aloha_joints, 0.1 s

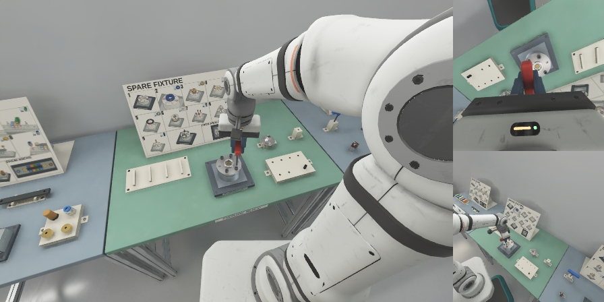R joints -19 -2 125 0 58 -158, 393 113 1042, -1 0 -100, 7 100 0, 17. Torso joints 462. Camera 1 150 1489, 65 0 -76, 0 -100 0
[-0.325, -0.041, 2.180, 0.001, 1.011, -2.751, 0.16, 0.462]

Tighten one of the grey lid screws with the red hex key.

[-0.325, -0.028, 2.198, 0.001, 0.979, -2.750, 0.00, 0.462]
